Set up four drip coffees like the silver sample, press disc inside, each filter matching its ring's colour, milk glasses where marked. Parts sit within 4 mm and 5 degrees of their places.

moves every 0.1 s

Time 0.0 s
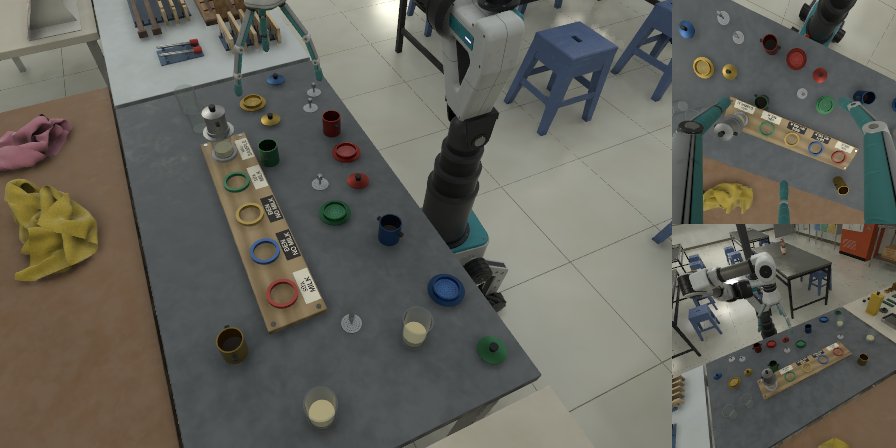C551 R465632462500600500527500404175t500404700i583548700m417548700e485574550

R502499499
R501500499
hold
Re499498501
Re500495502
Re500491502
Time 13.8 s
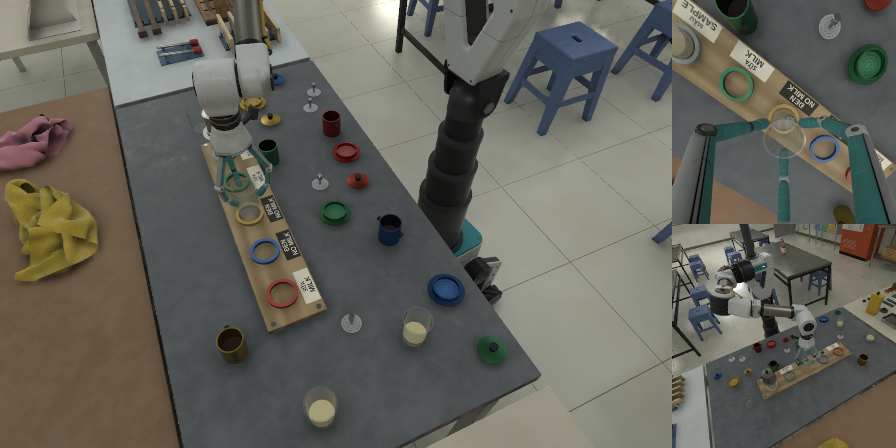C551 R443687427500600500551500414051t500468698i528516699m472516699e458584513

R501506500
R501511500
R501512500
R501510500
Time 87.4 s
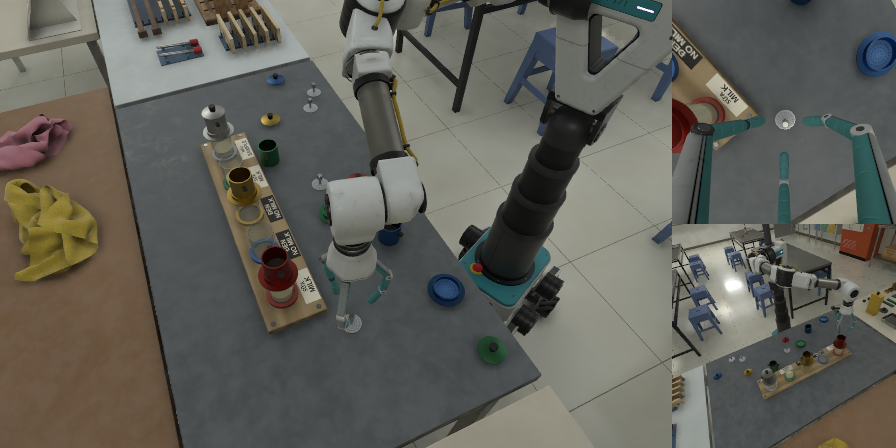C551 R503694356500600501568500427066t500461700i534520699m466520700e515592443

R502523500
hold
hold
hold
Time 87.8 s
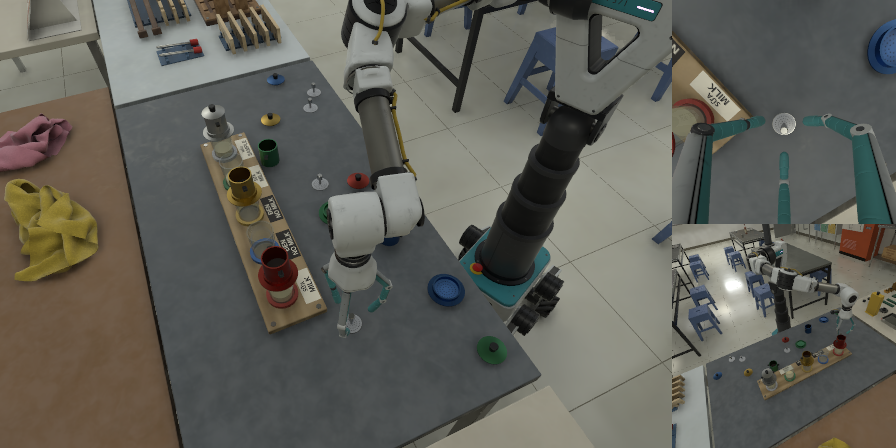C551 R503700356500600500568500427066t500461700i534520699m466520700e515596442

hold
R501506500t500506500i496497501m505497500
R501512500t500511500i491494501m510494500
R502514500t500512500i490494500m511494500
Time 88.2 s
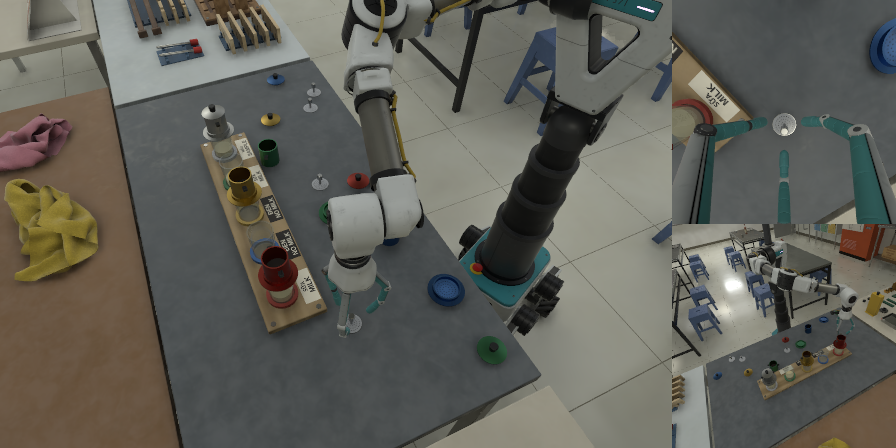C551 R503701356500600500568500427055t500467700i530517700m471517700e515597442

R502510500t500513500i489494500m511494500
Rt500513500i489494500m511493500
Rt500513500i489494500m511493500
Rt500506500i489494500m510494500
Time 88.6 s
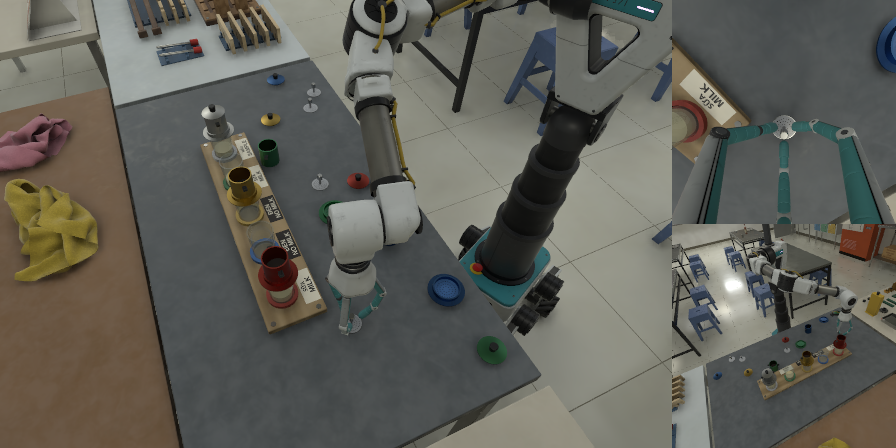C551 R503704356500600500568500427021t500484700i516509700m485508700e516599442

Rt500505498i494496498m506497498
Rt500503500i499499500m502499500
Rt500502499i498499499m502499499
Rt500505499i492495498m507495498
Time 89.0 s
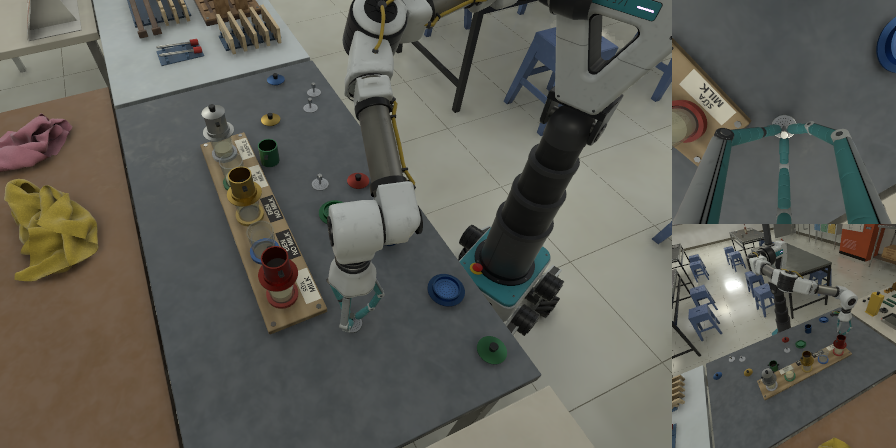C551 R503704356500600500568500427012t500488699i511507699m490506699e516599442

Rt500508497i486492495m513492495
Rt500510496i485491494m514492494
Ri486492494m514494494
hold
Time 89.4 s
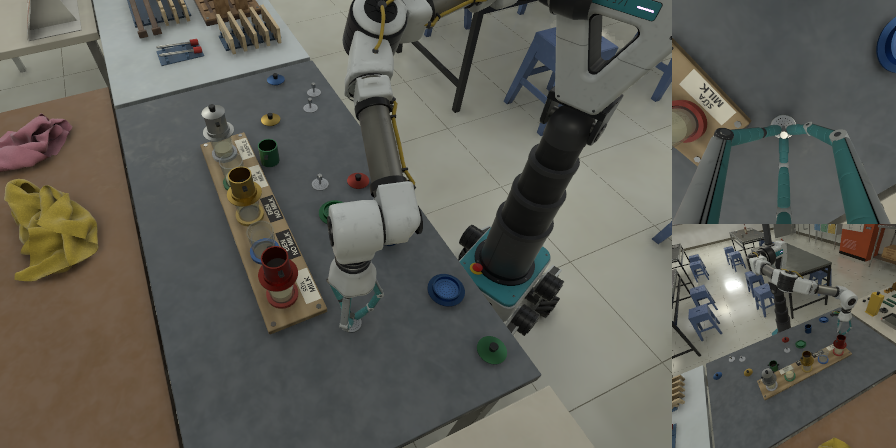C551 R503704356500600500568500427008t500489698i509505699m492504699e516599442

Rt500509497m513494495
R501493500t500507498i489493496m511495496
R501484500t500506498i490494496m510495496
R500469501t500505499i491495497m509496497
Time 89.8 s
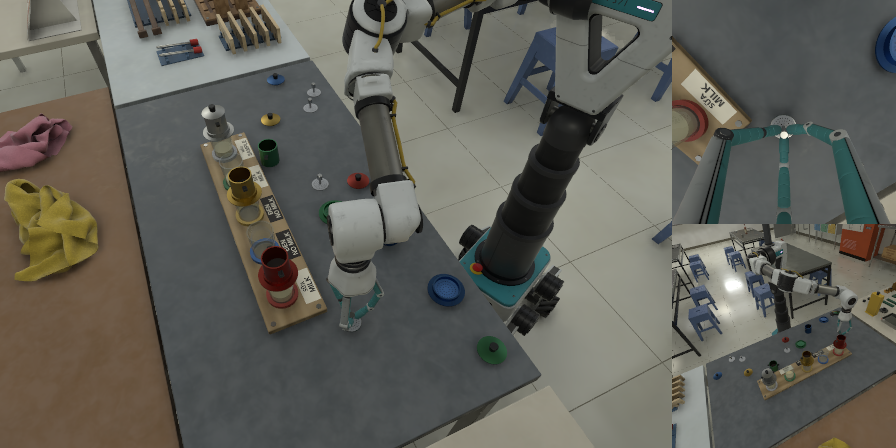C551 R503703356500600500568500427008t500489698i509505699m492505699e515598442

R497454502i492495497m508497497e496475505
R493443504t500505499
R488437506i492496497m507497498
R482436509
